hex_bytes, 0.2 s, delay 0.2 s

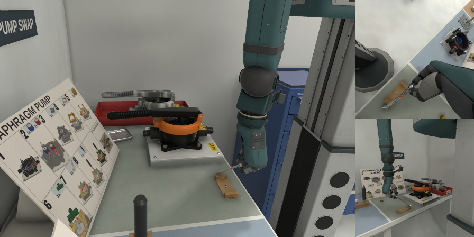R 182 357 556, -14 80 59, 18 60 -78, 0, tips 12 41 122, 18 52 125, 7 45 63. Base. Camera 478, 2 39 92, 100 -4 0

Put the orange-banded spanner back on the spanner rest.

8079148BE800800800FC38137A180D7F385D80C8007E6827800800800
